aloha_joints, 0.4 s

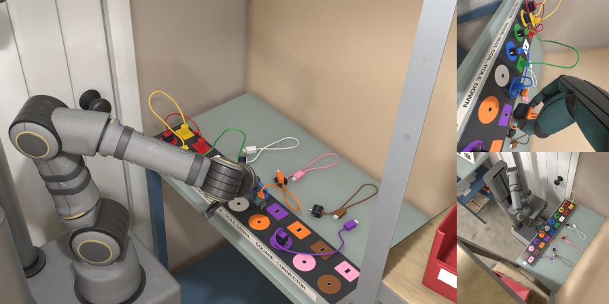R joints 41 -22 -6 132 52 62 -141, 354 -129 972, 49 -25 -83, 50 87 3, 11, tips 12 22 104, 13 54 105, 6 38 53. Torso joints 432. Base. Camera -251 -778 1838, 48 59 -65, 78 -62 1
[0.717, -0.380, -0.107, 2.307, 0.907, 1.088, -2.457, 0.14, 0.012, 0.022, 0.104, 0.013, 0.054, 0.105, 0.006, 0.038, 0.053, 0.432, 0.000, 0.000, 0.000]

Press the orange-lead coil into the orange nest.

[0.703, -0.354, -0.135, 2.380, 0.943, 1.033, -2.570, 0.00, 0.014, 0.037, 0.100, 0.015, 0.041, 0.100, 0.006, 0.038, 0.053, 0.432, 0.000, 0.000, 0.000]
